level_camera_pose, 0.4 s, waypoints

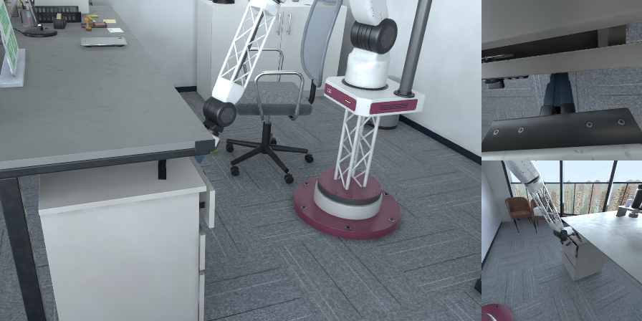R -122 716 1428, -40 86 -32, -40 15 90, 0. Camera 1273, 2 45 89, 100 -5 0
R469679607460586468460515590000

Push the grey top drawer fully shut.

R464679605460586468460515590000
